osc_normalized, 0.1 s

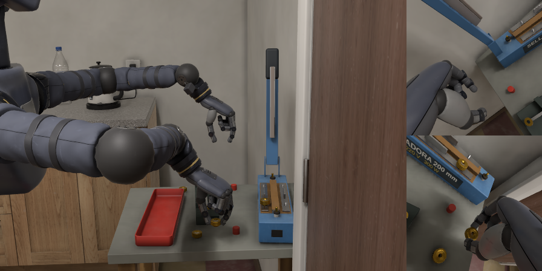R 533 -118 58, -3 1 -100, 98 -22 -3, 7, tips 15 33 124, 15 66 125, 7 45 63, -10 42 56, -22 41 51. L 621 275 152, 0 0 -100, -97 24 0, 19, tips 15 -23 125, 15 -70 126, 6 -43 74, -10 -41 66, -22 -39 59. Base. Camera 374 -1163 525, 13 96 -24, 99 -14 -2

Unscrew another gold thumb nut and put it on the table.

[0.002, -0.004, -0.077, 0.000, 0.000, 0.000, 1.00, 0.000, 0.000, 0.000, 0.000, 0.000, 0.000, 0.000, 0.000, 0.000, 0.000, 0.000, 0.000, 0.000, 0.000, 0.000, 0.000, 0.000, 0.000, 0.000, 0.000, 0.000, 0.61, 0.000, 0.000, 0.000, 0.000, 0.000, 0.000, 0.000, 0.000, 0.000, 0.000, 0.000, 0.000, 0.000, 0.000, 0.000, 0.000, 0.000, 0.000]
